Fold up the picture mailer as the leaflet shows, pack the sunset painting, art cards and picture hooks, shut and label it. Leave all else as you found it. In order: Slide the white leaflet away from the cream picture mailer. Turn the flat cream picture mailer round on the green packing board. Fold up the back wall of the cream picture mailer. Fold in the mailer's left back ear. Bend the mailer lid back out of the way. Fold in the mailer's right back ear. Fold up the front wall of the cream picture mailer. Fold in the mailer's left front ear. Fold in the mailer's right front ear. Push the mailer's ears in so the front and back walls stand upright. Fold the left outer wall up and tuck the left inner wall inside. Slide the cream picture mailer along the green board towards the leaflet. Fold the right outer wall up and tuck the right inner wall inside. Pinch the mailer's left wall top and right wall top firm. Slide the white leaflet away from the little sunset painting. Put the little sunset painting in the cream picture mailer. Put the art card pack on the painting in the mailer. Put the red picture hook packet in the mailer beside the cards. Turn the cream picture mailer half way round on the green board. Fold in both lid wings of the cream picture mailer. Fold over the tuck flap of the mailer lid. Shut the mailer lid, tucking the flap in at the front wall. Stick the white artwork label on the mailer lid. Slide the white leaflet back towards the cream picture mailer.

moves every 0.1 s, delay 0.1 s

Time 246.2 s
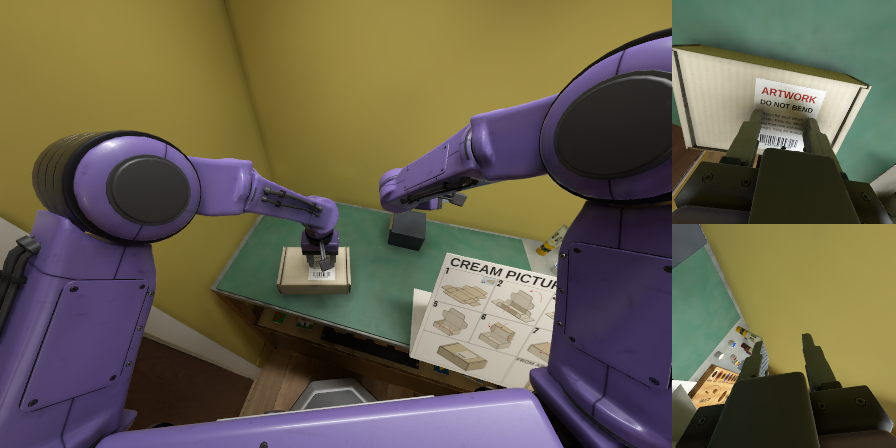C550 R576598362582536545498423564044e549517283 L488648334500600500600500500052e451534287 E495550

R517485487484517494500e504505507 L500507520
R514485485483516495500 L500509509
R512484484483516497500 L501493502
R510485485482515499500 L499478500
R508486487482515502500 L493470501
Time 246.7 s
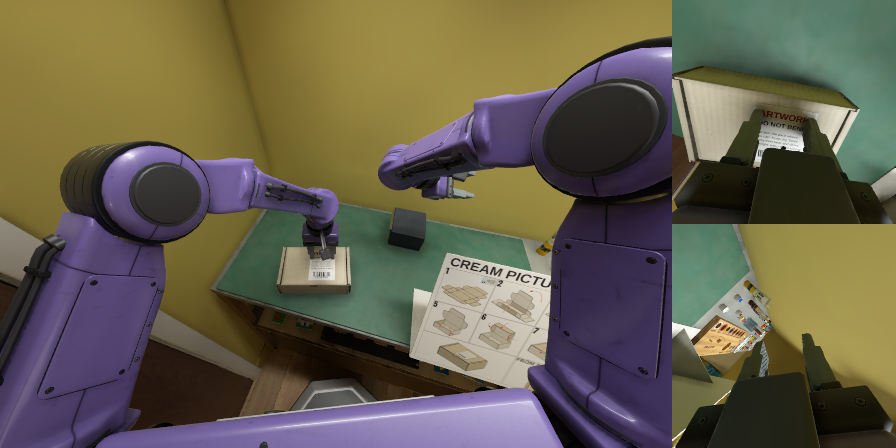C550 R582592356592537515511441580044e550519285 L488647341500600500600500500052e451538290 E495550

R506485486482514504500 L484471498500500500505
R505485485483513508500 L472471494
R506485485483511511500 L464467493500500500514
R510486488485509514500 L460464493e465474482
R514487490487507517500 L461466493500500500509e466477481
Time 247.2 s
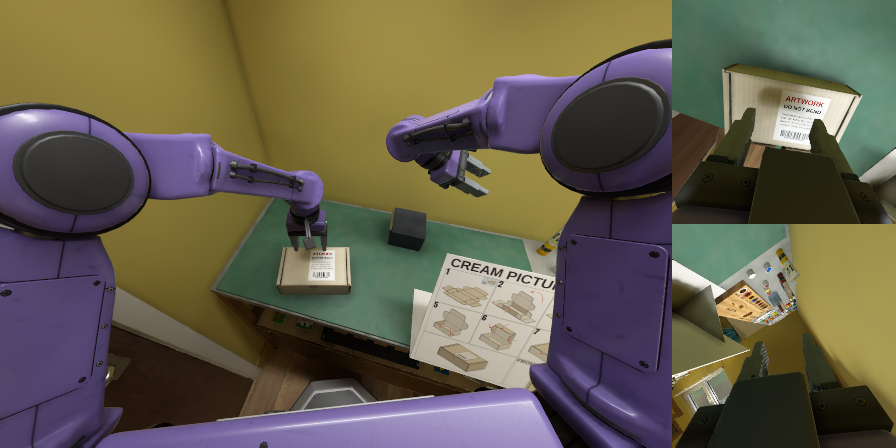C550 R585586350587546486532467589044e553519286 L478634339500600500600500500068e443528284 E495550

R520488491489504519500 L470474495
R526490491492502521500e546494489 L481484497499500500503
R535491489494501522500 L491492498
R543494486496500523500
R549498480497500523500
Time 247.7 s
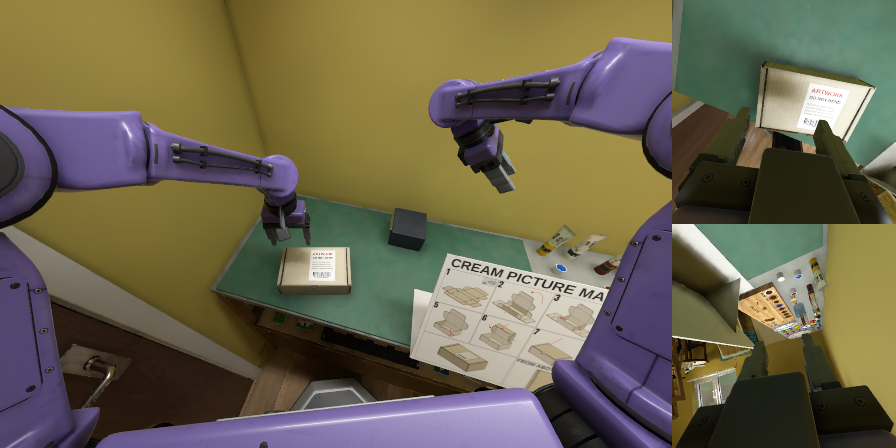C550 R596581346569567474543491590044e569517282 L468625337501600500600499500080e433522278 E495550

R550502473498500523500
R546508465498501523500e561508463
R538513460496502523500e556512462
R528517458495503523500
R518517460494503521500e524504472
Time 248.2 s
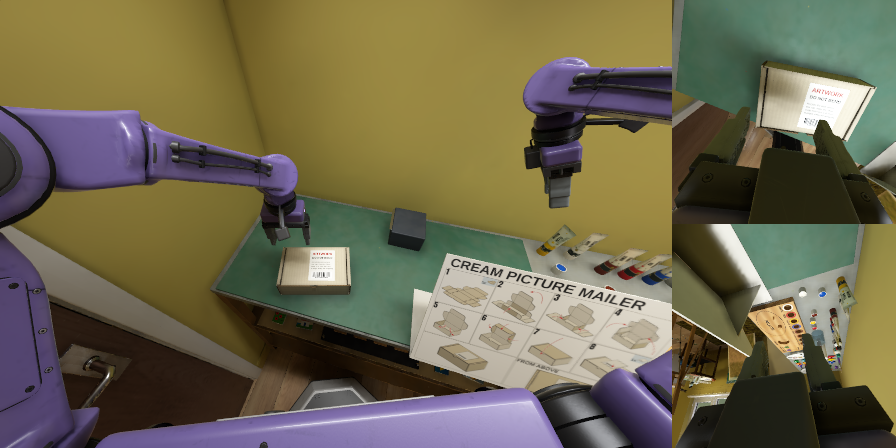C550 R615583332541586470543510590044e595519268 L468625337500600500600500500080e433522278 E495550

R509512472496502514500e507497483
hold
R499500496499501501500
L499501500
hold
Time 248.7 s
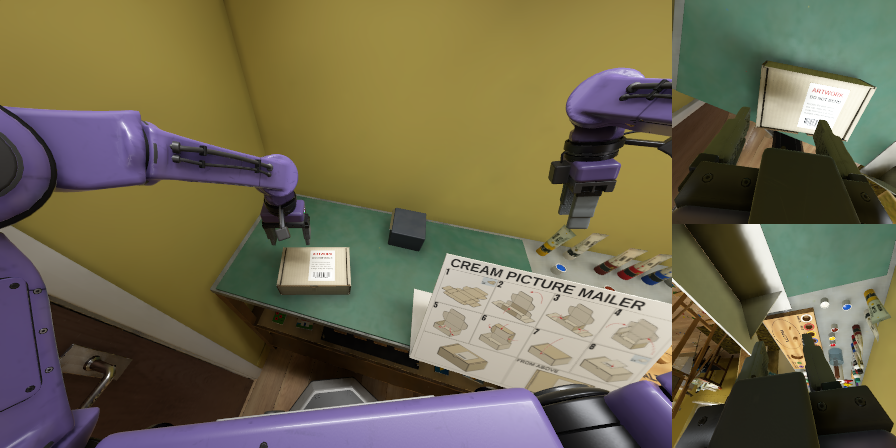C550 R619587323526590465543521588044e601519260 L468625337500600500600500500080e433522278 E495550

hold
hold
hold
L500500500
hold
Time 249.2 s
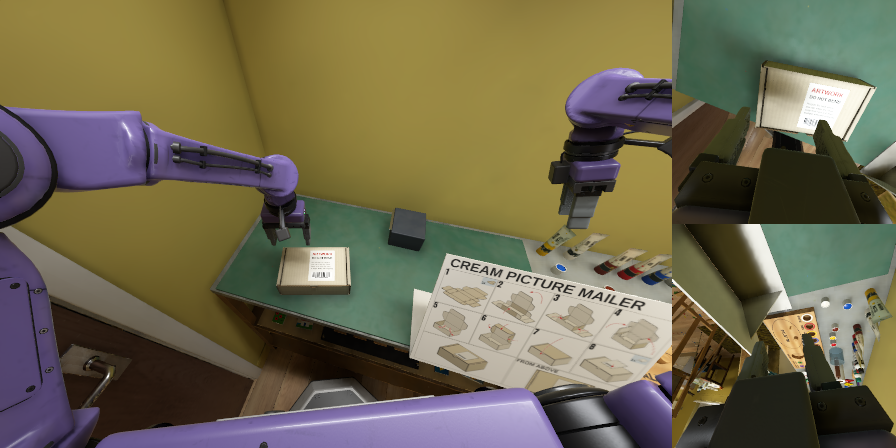C550 R619588323526590465543521588044e601519261 L468625337500600500600500500080e433522278 E495550

hold
hold
R498504492499501505500e480487501
R497508484498502510500e471482500
R496511474497503516500e467480499
